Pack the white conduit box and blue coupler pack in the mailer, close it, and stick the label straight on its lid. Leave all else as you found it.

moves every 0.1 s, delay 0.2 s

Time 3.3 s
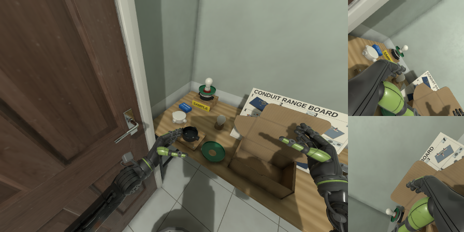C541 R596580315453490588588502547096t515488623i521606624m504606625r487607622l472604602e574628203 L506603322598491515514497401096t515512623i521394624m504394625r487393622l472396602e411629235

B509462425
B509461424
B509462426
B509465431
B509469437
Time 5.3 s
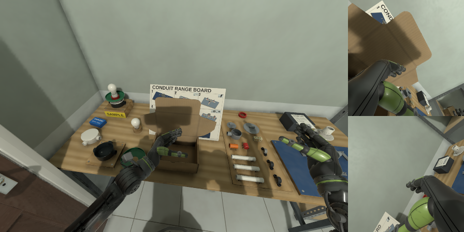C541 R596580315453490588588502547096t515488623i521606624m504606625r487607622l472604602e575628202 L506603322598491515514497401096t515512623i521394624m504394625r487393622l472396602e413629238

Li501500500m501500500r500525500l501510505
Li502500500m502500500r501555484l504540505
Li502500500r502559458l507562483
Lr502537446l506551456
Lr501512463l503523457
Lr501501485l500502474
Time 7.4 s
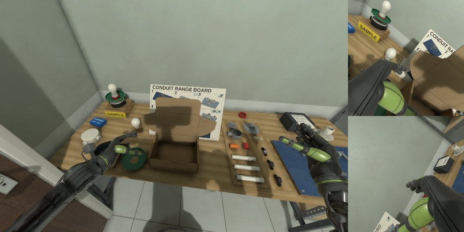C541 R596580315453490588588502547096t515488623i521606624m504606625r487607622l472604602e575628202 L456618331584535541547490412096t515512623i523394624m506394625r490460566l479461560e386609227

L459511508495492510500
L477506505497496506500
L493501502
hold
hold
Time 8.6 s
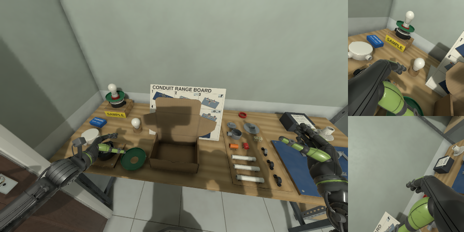C541 R596580315453490588588502547096t515488623i521606624m504606625r487607622l472604602e575628202 L435624335570553548560493420096t515512623i523394624m506394625r490460566l479461560e380601226

Le504505499
L500499501e513517495
Le522527492
Le527530492
Le530529494
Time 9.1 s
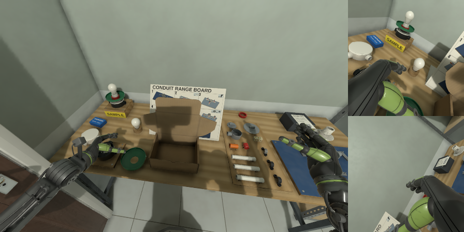C541 R596580315453490588588502547096t515488623i521606624m504606625r487607622l472604602e575628202 L434624336570553548560493420096t515512623i523394624m506394625r490460566l479461560e382605225

Le533529495
L500500500e536528497
Le538527500
Le540525503
L500499500500499501500e543523505
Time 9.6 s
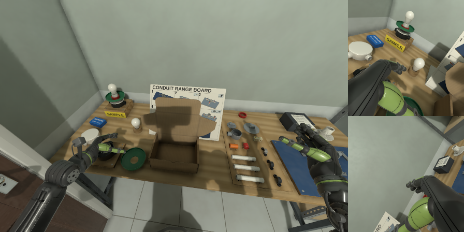C541 R596580315453490588588502547096t515488623i521606624m504606625r487607622l472604602e575628202 L434624336570553548560492420096t515512623i523394624m506394625r490460566l479461560e399620222

Le545521508
L500499501e546518511
Le546515514
Le535509511
hold
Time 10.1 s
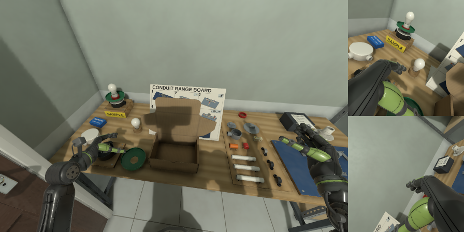C541 R596580315453490588588502547096t515488623i521606624m504606625r487607622l472604602e575629202 L434624336570553548560493421096t515512623i523394624m506394625r490460566l479461560e422632225

L499500500
hold
hold
L482501510496500505500e477496513
L464503521493500511500
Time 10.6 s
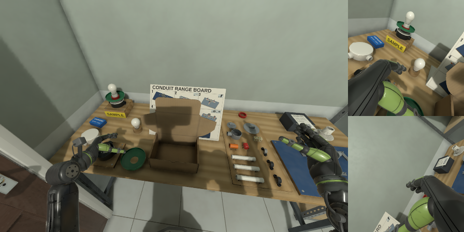C541 R596580315453490588588502547096t515488623i521606624m504606625r487607622l472604602e575628202 L434624336570553548560493421096t515512623i523394624m506394625r490460566l479461560e431635228

L456503526492499513500
L456504525491499513500
L457504524491499514500
L458503524492499514500
L458503524492499514500
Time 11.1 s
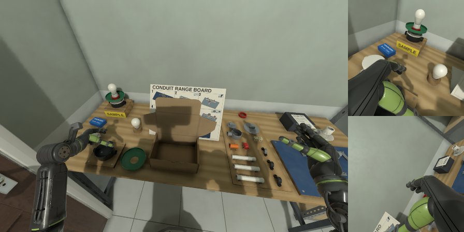C541 R596580315453490588588502547096t515488623i521606624m504606625r487607622l472604602e575628202 L415627346557572540562494422096t515512623i523394624m506394625r490460566l479461560e415630240

L458504524491499514500
L458504524492499514500
L458503524492499513500
L458503524492499513500
L462503523493499513500
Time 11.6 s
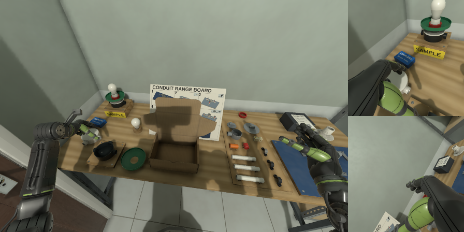C541 R596580315453490588588502547096t515488623i521606624m504606625r487607622l472604602e575628202 L391631359536589527564498423096t515512623i523394624m506394625r490460566l479461560e401619256

L477502514496499509500
L493500504
L501499499500500501500
hold
L501500499
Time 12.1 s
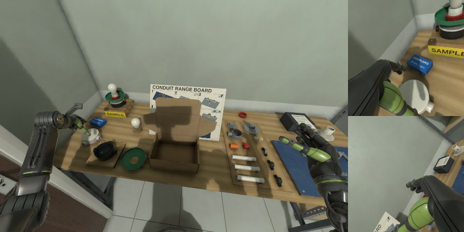C541 R596580315453490588588502547096t515488623i521606624m504606625r487607622l472604602e575628201 L377632366522596519564500423096t515512623i523394624m506394625r490460566l479461560e397610267

L499512500
L497524501500501500500
L497526500
L498522499
L499521498
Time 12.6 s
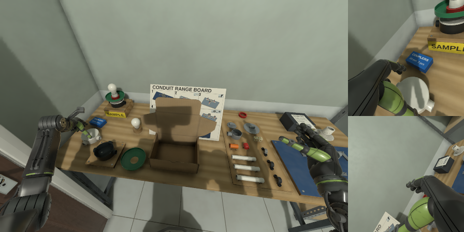C541 R596580315453490588588502547096t515488623i521606624m504606625r487607622l472604602e575628201 L376639366522596518564500423096t515512623i523394624m506394625r490460566l479461560e398611267

L500518498
L500511499
hold
hold
Lt500495501i500508501m500506500
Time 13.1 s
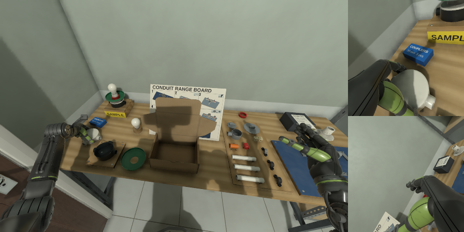C541 R596580315453490588588502547096t515488623i521606624m504606625r487607622l472604602e575628201 L375649366522596518564500423096t515512623i523394624m506394625r490460566l479461560e399613265

Lt500488501i500514501m500512500
Lt500487501m500512500
Lt500495501i500501500m501500500
Lt500488503i500504502m500501501r500500498l500500498
Lt501480504i499510503m500506501r500500497l500500497
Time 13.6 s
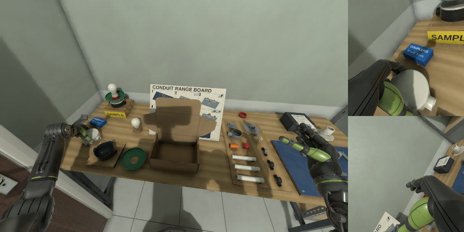C541 R596580315453490588588502547096t515488623i521606624m504606625r487607622l472604602e575628201 L375648366522596518564500423088t515505624i524402624m506403625r490460566l479461560e399613265

Lt501478503i499514503m500510501r500500497l501500497
Lt501478502i499516502m500511500r500500497l501500497
Lr500500497
Lr500500497l500500497
Lt502478502i499514502m500509500r500500497
hold
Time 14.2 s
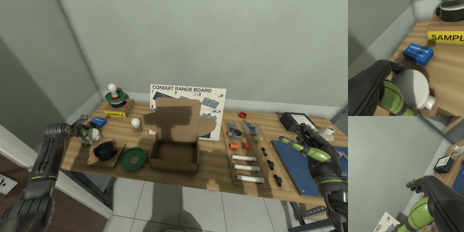C541 R596580315453490588588502547096t515488623i521606624m504606625r487607622l472604602e575628201 L375648366522596518564500423088t515504625i524401625m506402626r490460561l479461556e399613265

Lr500499497l500499498
L501498499
hold
L500498499r499499499l500499499
hold
hold
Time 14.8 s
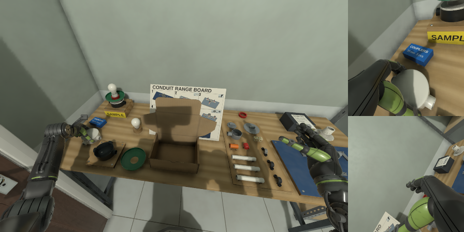C541 R596580315453490588588502547096t515488623i521606624m504606625r487607622l472604602e575628201 L375648366522596518564500423088t515504625i524401625m506402626r490459557l479460552e399613265

Lr500498499l500499499
L501490499
L501474499
L504465497
L510465495500501500500
L520470492500503500500
L532476487500505500500
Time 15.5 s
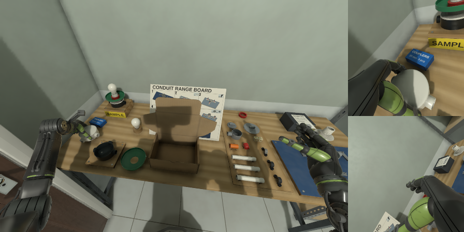C541 R596580315453490588588502547096t515488623i521606624m504606625r487607622l472604602e575628201 L376640366522596518564500423088t515504625i524401625m506402626r490457556l478458551e398611265

L542482483500506499500
L548485481500507499500
L550487480500507500500
L550488480500507500500t501479502i498515502
L550487480499508499500
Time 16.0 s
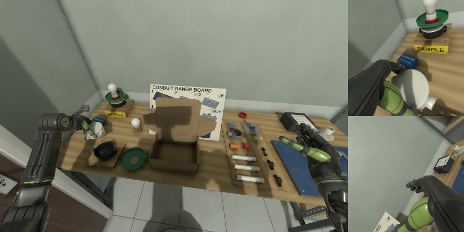C541 R596580315453490588588502547096t515488623i521606624m504606625r487607622l472604602e575628201 L391628360524596517558500419088t515504625i524401625m506402626r490457556l478458551e398614261

L550487480499508499500
L550487481500507500500
L550487481500507500500
L550487481499507499500
L549489483499507499500
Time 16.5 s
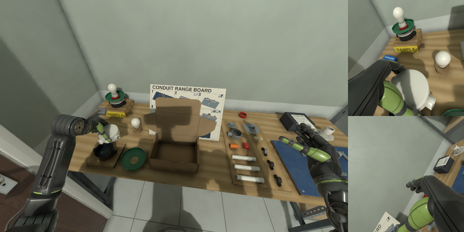C541 R596580315453490588588502547096t515488623i521606624m504606625r487607622l472604602e575628202 L420621348525596514546501411088t515504625i523401625m506402626r490457556l478458551e403619259

L550492485500507500500
L551495487500506500500
L551498490500504499500
L552501493500503499500
L553503495500503500500
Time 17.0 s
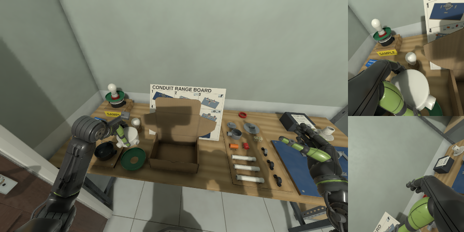C541 R596580315453490588588502547096t515488623i521606624m504606625r487607622l472604602e575628202 L447616339527596510535501406088t515504625i523401625m506402626r490457556l478458551e412622264

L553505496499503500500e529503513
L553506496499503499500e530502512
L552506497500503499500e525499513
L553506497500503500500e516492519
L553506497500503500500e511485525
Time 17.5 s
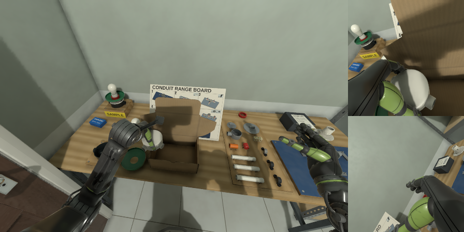C541 R596580315453490588588502547096t515488623i521606624m504606625r487607622l472604602e575628202 L476618337528596508529500404088t515504625i523401625m506402626r490457556l478458551e428624271

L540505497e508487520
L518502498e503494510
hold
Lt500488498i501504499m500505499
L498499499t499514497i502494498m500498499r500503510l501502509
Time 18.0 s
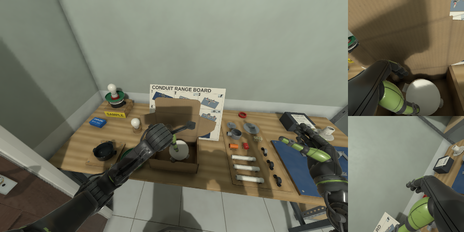C541 R596581315453490588588502547096t515488623i521606624m504606625r487607622l472604602e574628201 L499621335528596508526500403063t516489627i522413627m506409626r490457556l478458551e434619281

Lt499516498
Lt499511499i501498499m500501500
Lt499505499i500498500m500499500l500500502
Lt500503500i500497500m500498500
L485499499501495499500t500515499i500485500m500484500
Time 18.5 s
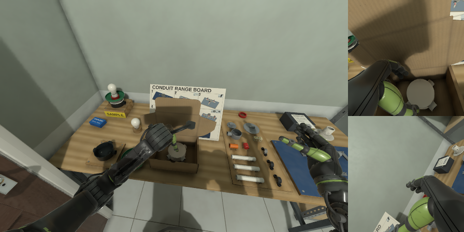C541 R596580315453490588588502547096t515488623i521606624m504606625r487607622l472604602e575628202 L499621335528596507526500403070t515496625i524411625m506410625r490460565l479461559e434619281

L466499499503487497500t500515499i500485499m500484500
L454499499504483495500t500511498
L452499499505482495500
L453499499505482496500e474504481
L454499499504482496500t500501500
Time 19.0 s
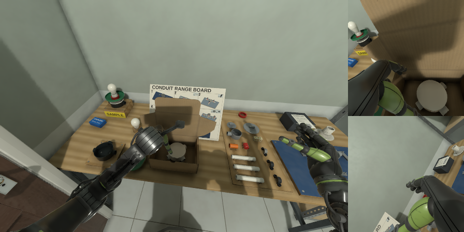C541 R596580315453490588588502547096t515488623i521606624m504606625r487607622l472604602e575628201 L487621336530594515541502409096t515511623i524395625m506395625r490460566l479461560e427621275

L454499500504482496500
L454500501504482496500
L454501504504482496500
L455501508504483496500e482499484
L455502513503487497500e480495487
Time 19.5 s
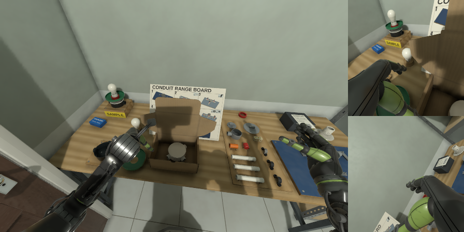C541 R596580315453490588588502547096t515488623i521606624m504606625r487607622l472604602e575628202 L462621337530589533569504428096t515512623i524395624m506394625r490460566l479461560e415623264

L454504518502492498500e479493489
L455504523501494499500e480492493
L455505527501495499500e483491497
L455504529501496499500e486491500
L455505529501495499500e488491502
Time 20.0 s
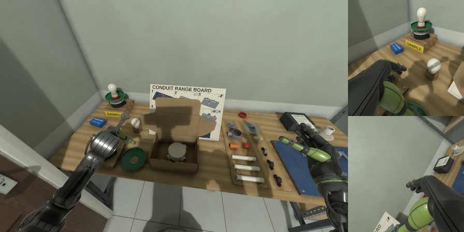C541 R596580315453490588588502547096t515488623i521606624m504606625r487607622l472604602e575628202 L437623345526586543583503445096t515512623i524395624m506394625r490460566l479461560e405621258

L455505530502495499500e490491505
L455505530502495499500e492491507
L455505530501495499500e494491510
L455505530501495499500e496490513
L456506530502495500500e497490515
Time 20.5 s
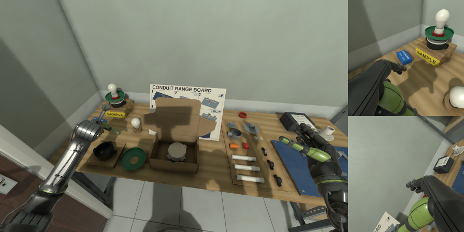C541 R596580315453490588588502547096t515488623i521606624m504606625r487607622l472604602e575628202 L412626361524585547588502452096t515512623i524395624m506394625r490460566l479461560e399616259

L455505530502495500500
L455505530501495499500
L456505530501495499500
L456505530502495499500
L457505529502495500500
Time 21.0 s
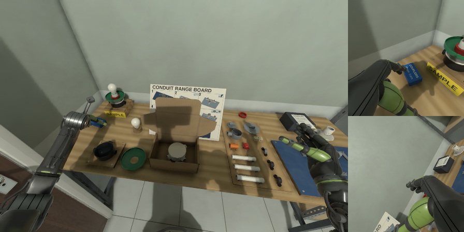C541 R596580315453490588588502547096t515488623i521606624m504606625r487607622l472604602e575628202 L387629378522583551592500460096t515512623i524395624m506394625r490460566l479461560e398609269

L470503520501497500500
L489500508
hold
L502498499
hold
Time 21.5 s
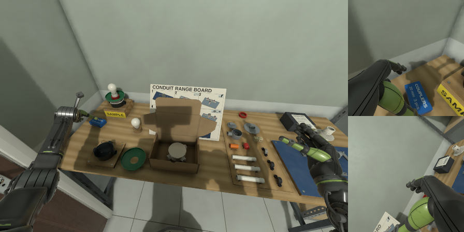C541 R596580315453490588588502547096t515488623i521606624m504606625r487607622l472604602e575628201 L369632390520582554594499466096t515512623i524395624m506394625r490460566l479461560e400601280

L502510504
L502525509
L503532511
L503529510
L504525508
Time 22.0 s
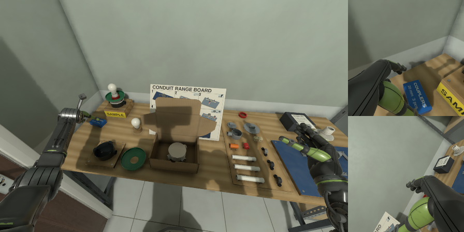C541 R596580315453490588588502547096t515488623i521606624m504606625r487607622l472604602e575628202 L370638392520582554594500466096t515512623i524395624m506394625r490460566l479461560e402601283

L503522507
L502515504
hold
hold
L500499499t500498501i500502501m500503501
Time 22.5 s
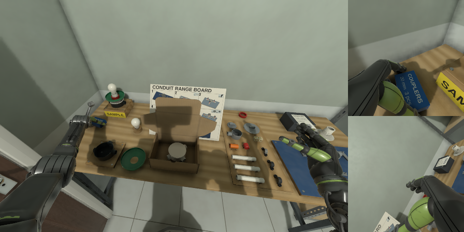C541 R596580315453490588588502547096t515488623i521606624m504606625r487607622l472604602e575628201 L371651396520582554594500466096t515512623i524395624m506394625r490460566l479461560e409597290

Lt500488501i500512501m500513500
L501499499500501500500t500489501
Lt500488501i500510500m500512500
Lt500497501i500499500m500498500
Lt500493502i499500501m499500501r500499498l500500498
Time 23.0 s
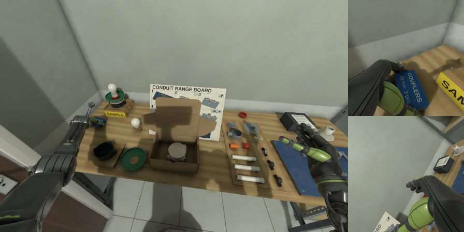C541 R596580315453490588588502547096t515488623i521606624m504606625r487607622l472604602e575628201 L371651396520582554594500465087t515505624i524403625m507402625r490460566l479461560e409597291

Lt500488503i499503502m499502501r500500497
Li499506502r500500497l501500497
Lt501489501i500508501m500506500r500500497
Lr500500497l501499498
Lt500490501r500500497l500500498
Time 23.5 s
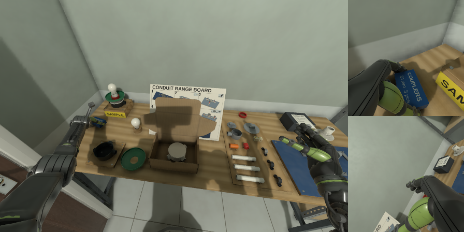C541 R596580315453490588588502547096t515488623i521606624m504606625r487607622l472604602e575628201 L371651396520582554594500465087t515503625i523401626m507401626r490460563l479461557e409597291

Lr500500497l500500498
L500488497
L501472493r500499497l500499498
L506465487
L516469481500502500500e483515474
